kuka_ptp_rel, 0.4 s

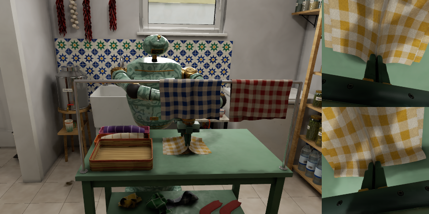R joints 92 -18 -98 67 117 -100 117, 411 165 54, 0 -1 -100, 0 -100 1, 2. L joints 76 31 -69 88 111 -121 -86, 536 170 55, 0 1 -100, 0 100 1, 2. Torso joints 299. Base. Camera 1602 -26 596, -95 5 -30, 4 100 2

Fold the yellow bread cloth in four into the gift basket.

R: PTP_REL {A1 -1.16, A2 -0.19, A3 -0.60, A4 -0.52, A5 -1.24, A6 0.86, A7 -0.52}
R: GRIP(3.1)
L: PTP_REL {A1 -1.40, A2 0.13, A3 0.16, A4 0.08, A5 -1.71, A6 1.12, A7 -0.86}
L: GRIP(3.1)
